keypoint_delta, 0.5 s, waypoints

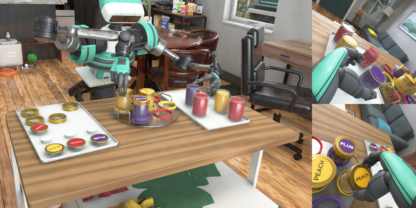R -108 463 1290, 0 100 -2, -2 -2 -100, 64, tips 16 8 124, 24 87 125, 6 86 125, -10 43 55, -22 42 50. L 248 489 1482, -80 24 -55, -56 0 83, 83, tips 15 2 124, 21 -96 126, 4 -96 125, -13 -96 122, -27 -97 106. Base. Camera 580, 2 37 93, 100 -6 0

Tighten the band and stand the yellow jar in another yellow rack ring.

R500510500500499485500500515t501524497i498487500m500489498r500500500l501500500 L500500500500500501500499501i500500500m500500500r500500500l500499500 B500500500
